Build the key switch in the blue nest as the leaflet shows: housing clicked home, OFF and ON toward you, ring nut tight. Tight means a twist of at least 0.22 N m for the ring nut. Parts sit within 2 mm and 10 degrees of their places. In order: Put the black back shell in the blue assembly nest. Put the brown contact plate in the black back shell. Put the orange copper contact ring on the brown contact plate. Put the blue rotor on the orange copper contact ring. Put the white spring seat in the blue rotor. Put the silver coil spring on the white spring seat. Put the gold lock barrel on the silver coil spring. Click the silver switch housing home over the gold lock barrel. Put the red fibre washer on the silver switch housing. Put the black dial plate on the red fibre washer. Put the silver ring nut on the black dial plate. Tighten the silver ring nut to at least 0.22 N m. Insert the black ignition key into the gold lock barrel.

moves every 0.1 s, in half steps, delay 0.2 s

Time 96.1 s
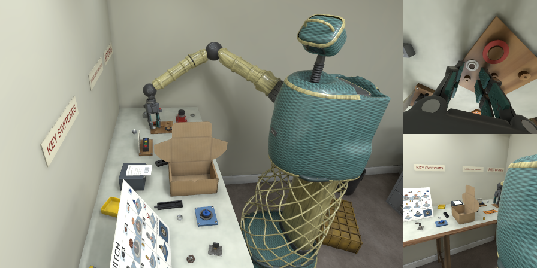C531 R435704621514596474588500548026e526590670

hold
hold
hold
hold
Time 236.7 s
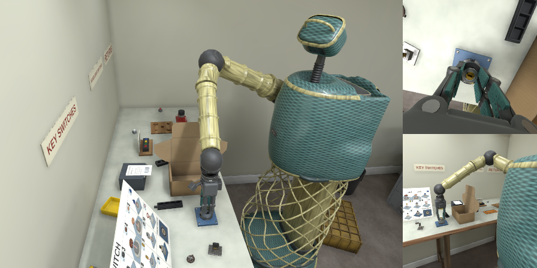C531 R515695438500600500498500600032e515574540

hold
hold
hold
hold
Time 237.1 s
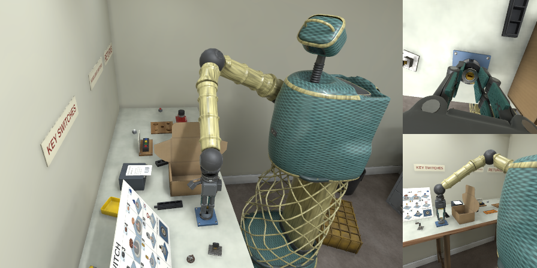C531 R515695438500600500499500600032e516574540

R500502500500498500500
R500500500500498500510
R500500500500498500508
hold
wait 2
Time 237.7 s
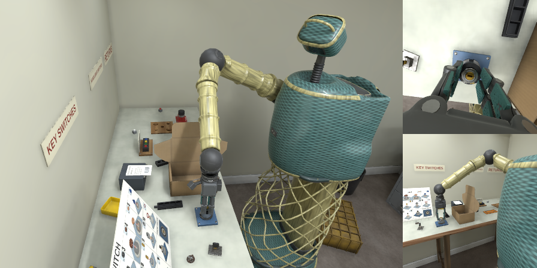C531 R514695438500600500499500600040e515574540

hold
R500490500
R500480500500500500516
R498474500500502500500
R492472499500506500500
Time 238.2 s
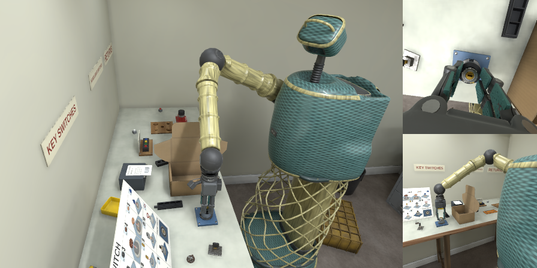C531 R514694438500600500498500600040e516573540

R470470499500514500500e499492510
R446472499500522500500e495500512
R426480499500530500500e491508507
R418488498500532500500e492514503
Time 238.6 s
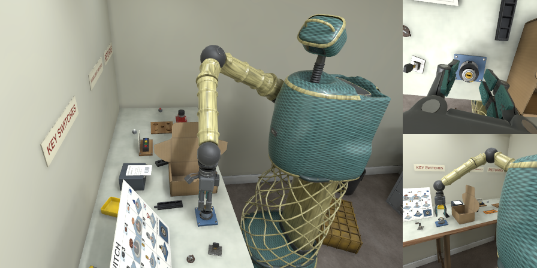C531 R508687438500600500508500600056e516571543

R426494497500528500500e492516499
R440498496500522500500e494514497
R460498498500514502500e496508496
R476500500500508502500
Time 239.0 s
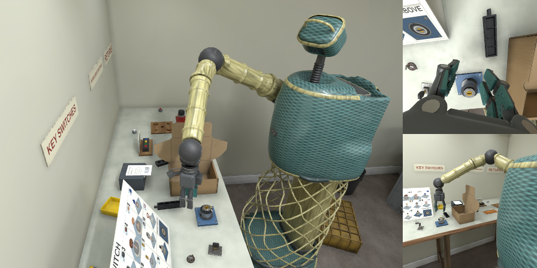C531 R492685438501600500529500596056e514574543

hold
R496500500
hold
hold
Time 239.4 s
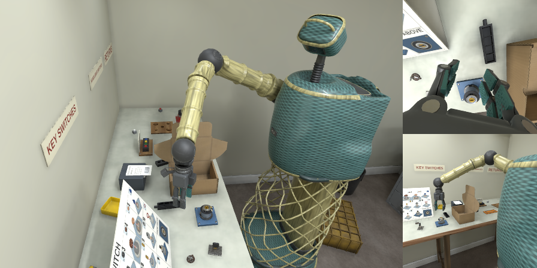C531 R489685438500600500532500595056e514575542

B500500501
B500500510
B500500527
R502502496 B500500545
R505502494 B500500557
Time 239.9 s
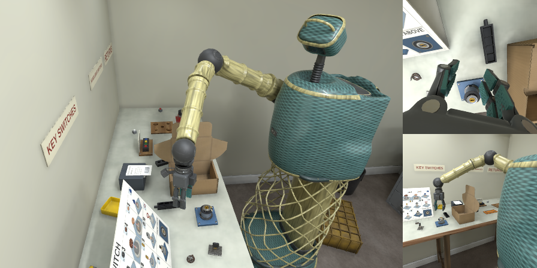C531 R491685435500600500530500595056e514575538

R504500496 B500500561
B500500557
B500500546
B500500530
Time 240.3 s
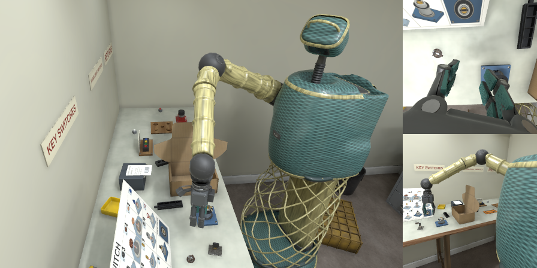C531 R509685412500600500516500599056e515575520

R498500502
R496498504
hold
hold
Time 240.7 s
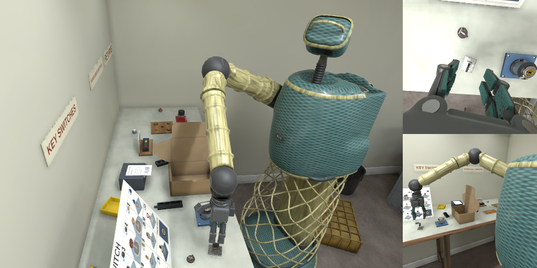C531 R521685399500600500507500600056e518575507

hold
R502508496500504500500
R502518496500508500500
R503526494500508500500
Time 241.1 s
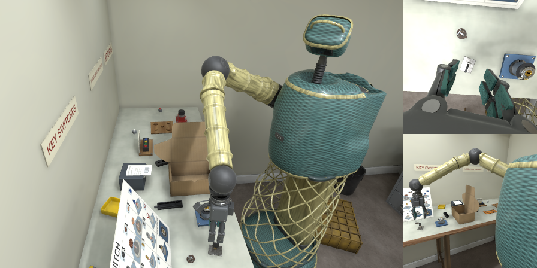C531 R521685400500600500507500600056e518575507

R505526494500508500500
R502524496500506500500
R500520498
hold
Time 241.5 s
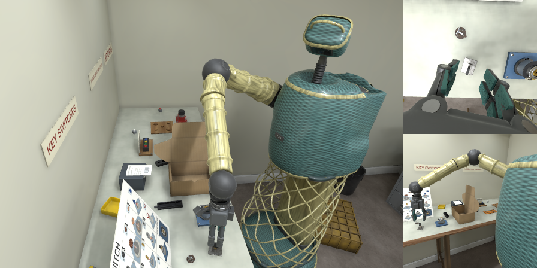C531 R521690399500600500513500599056e519577505

hold
hold
R502500502
hold
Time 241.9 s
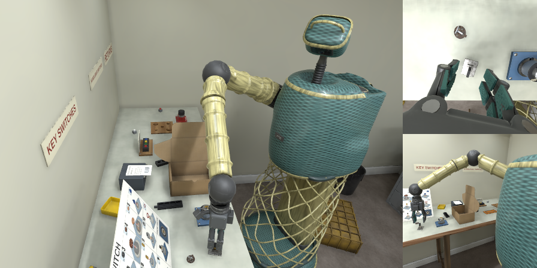C531 R521693399500600500514500599056e519578504

R500500500
hold
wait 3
R504506498500500500467
R505514494e497516494
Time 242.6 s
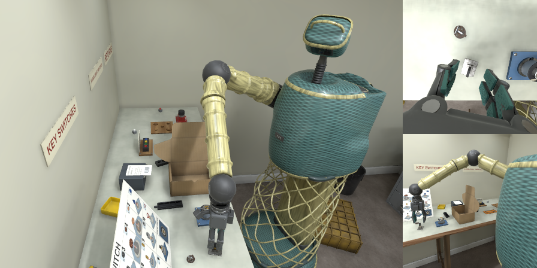C531 R521693399500600500514500599056e519578504

R504524496
R500530498
R500524500
R500516500
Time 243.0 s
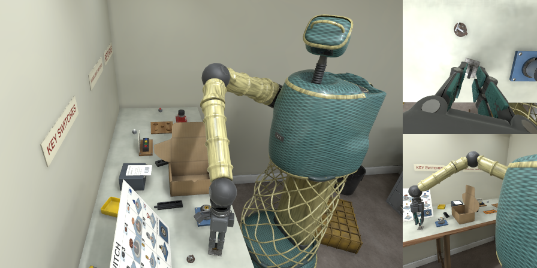C531 R522698398500600500514500599023e518581502

R500508500
hold
hold
R500500500500500500477
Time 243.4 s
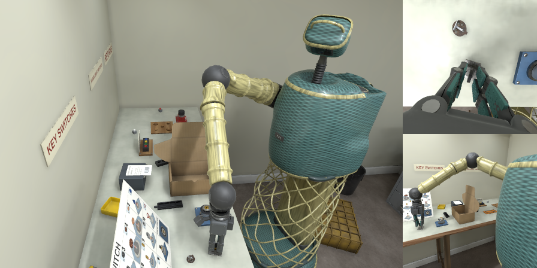C531 R522700398500600500514500599023e518582502

hold
hold
hold
hold
hold
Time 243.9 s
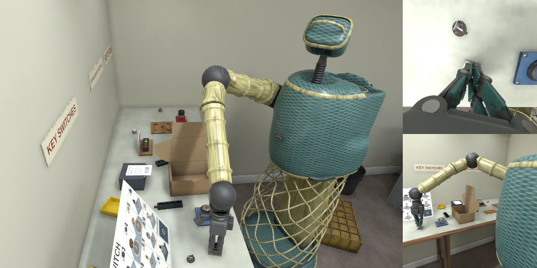C531 R522700398500600500514500599005e518582502

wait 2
R502488500
R502476500
R500468502500496500500
R500468502500490500500e495490514
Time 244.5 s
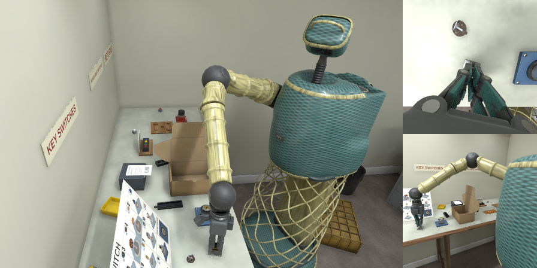C531 R522699398500600500514500599005e519582502

R497460510500474500500e486488523
R496454522500456500500e479484534
R492450539500440500500e469480551
R489456557502428500500e462484565
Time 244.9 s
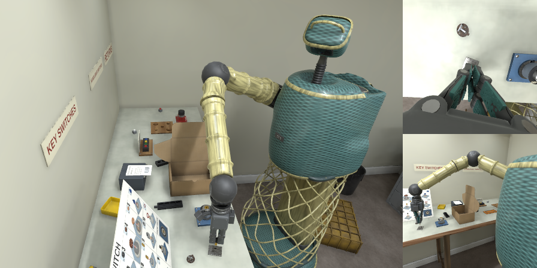C531 R522692399500600500504500600005e518578505

R486464565502424498500e457490572
R486476567502422498500e457496572
R485482569500422500500e459498572
R487486569500422500500e459504572
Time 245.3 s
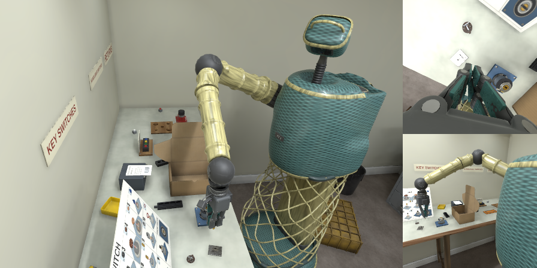C531 R519682412500600500449500586005e508574522

R485490571502424500500e461510573
R485494573502424500500e463512573
R485502569502430498500e467514569
R488508563502438498500e470516563
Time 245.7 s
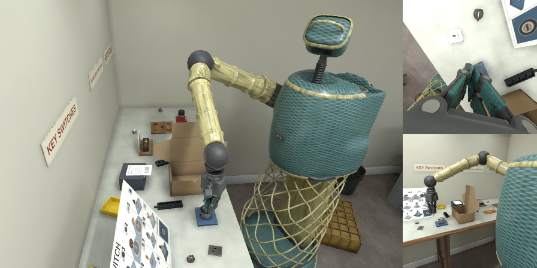C531 R516679425499600499413500550005e501575534

R492518545502452500500e478518542
R496524526500468500500
R499526508500484500500
R500522502
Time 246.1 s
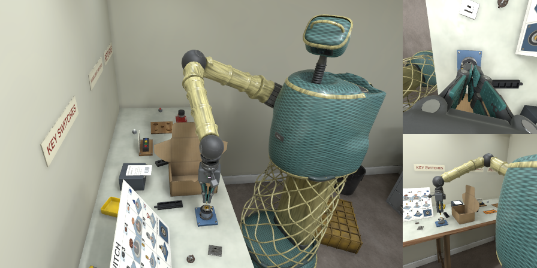C531 R514681438500600500400500507005e495578547

R500512500
hold
hold
hold
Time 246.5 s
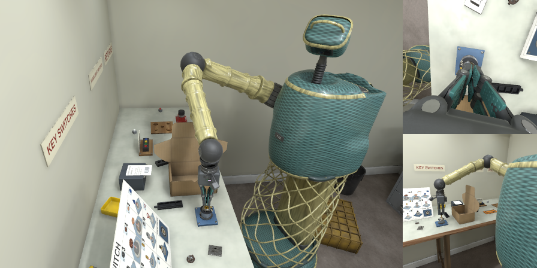C531 R513685439500600500400500499005e494581548

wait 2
R502502498
R502502496
R505502494
R505502494
R502504496
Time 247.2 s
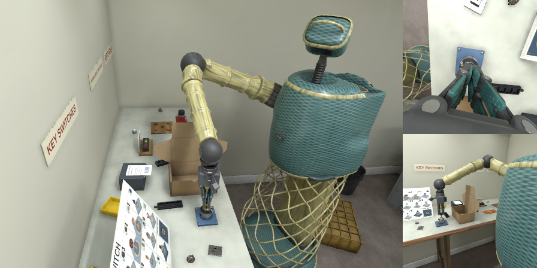C531 R514686438500600500400500500005e494581547

R500506498
R500508500
R500508500
R500506500
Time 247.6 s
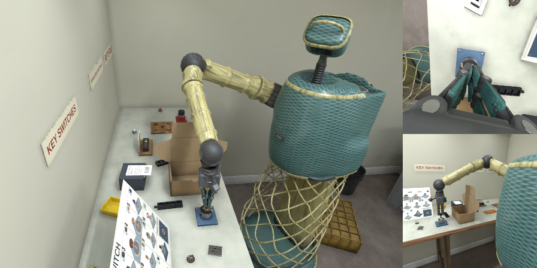C531 R514687438500600500400500500005e494581546

R500508500
hold
hold
hold
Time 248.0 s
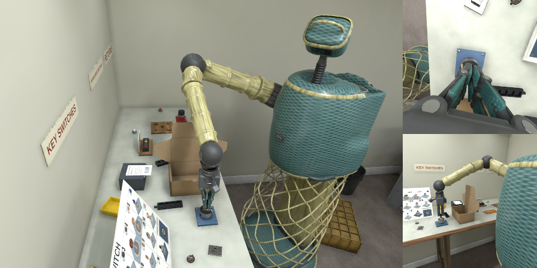C531 R514688438500600500400500500005e494582546

R500504500e496510500
R500508500
R500512500
R500512500500498500500
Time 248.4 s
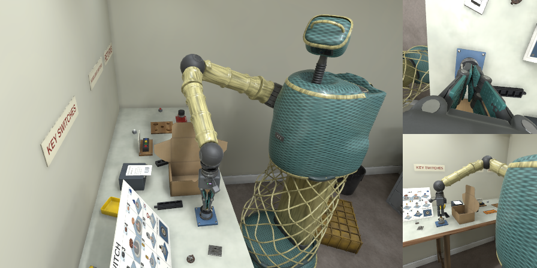C531 R514689438500600500400500500005e493583546

R500508500500496500500
R500502500500492502500
R500502498500490502500
R500502498500490500500
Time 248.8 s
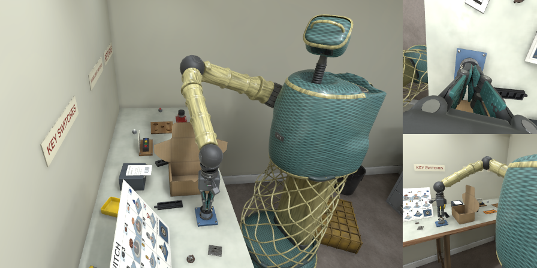C531 R514690438500600500400500496005e493584545

R500502500500490500500
R500502500500492500500
hold
R500502498500498500516
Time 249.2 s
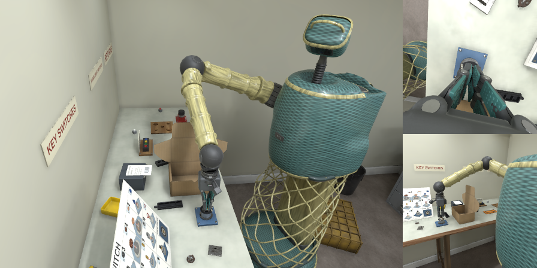C531 R514690438500600500400500490005e493584545

hold
R500502500
hold
hold
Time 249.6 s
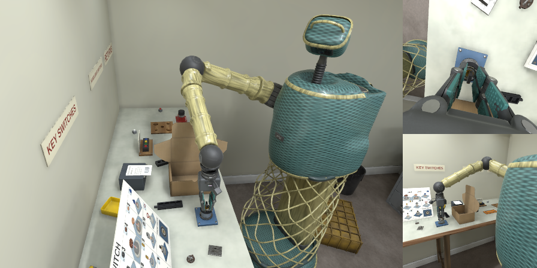C531 R514691438500600500401500489022e493584545

hold
R500490500
R500478500
R502462500e503484510
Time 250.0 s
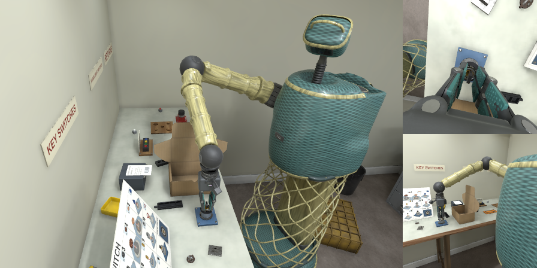C531 R514690438500600500401500489022e493584545

R504452500500500500538e503482512
R510442501e507474513
R516438502e509470513
R520442504
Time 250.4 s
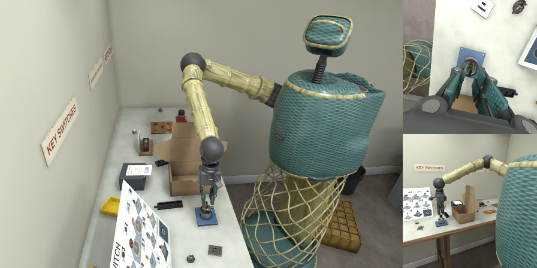C531 R515682438500600500401500489025e494581547

R518448504
R512464501
R508478501
R504490500
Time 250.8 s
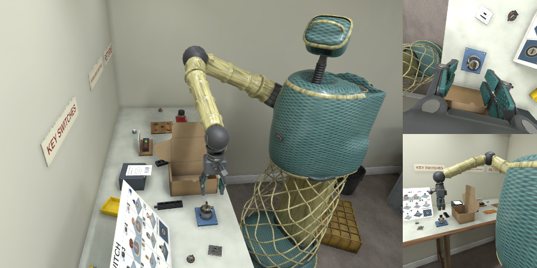C531 R519670439500600500401500489060e496573550

R502496500
hold
hold
hold
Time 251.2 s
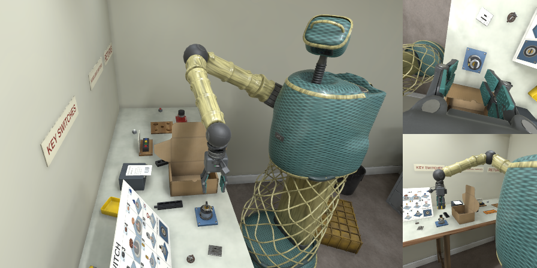C531 R519668439500600500401500489060e497572550

hold
hold
hold
hold
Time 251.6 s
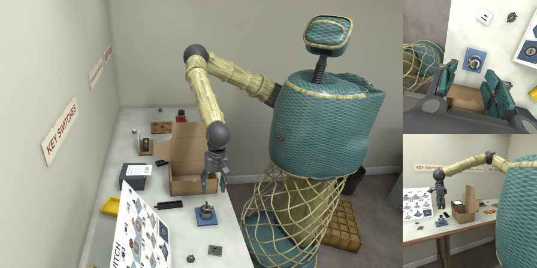C531 R519668439500600500401500489060e497572550

hold
hold
hold
hold
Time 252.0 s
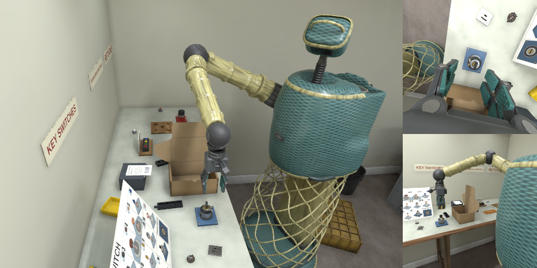C531 R519668439500600500401500489060e497572550

done
